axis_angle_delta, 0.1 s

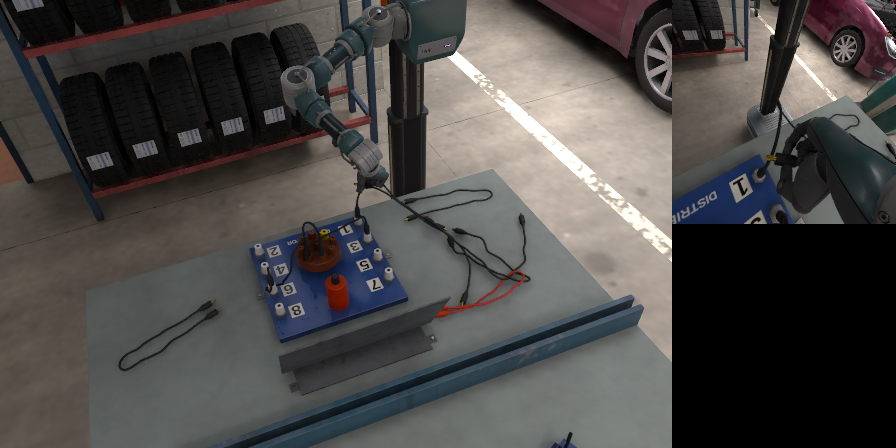R 407 -366 151, -14 -30 -94, -60 79 -16, 2, tips 13 36 105, 20 60 107, 7 45 62, -10 43 56, -22 42 51. Base. Camera 1709 -775 1283, -71 17 -68, 32 94 -9

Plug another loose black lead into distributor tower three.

position: 0.7 -0.4 1.3; rotation: -0.30 -0.69 -0.66 10.0; gripper: 0.0; thumb: 0.4 1.5 -0.8; index: 0.2 -1.6 -1.0; middle: 0.0 -0.1 0.1; ring: 0.0 -0.1 0.0; little: 0.1 -0.1 0.1
base: 0.0 0.0 0.0
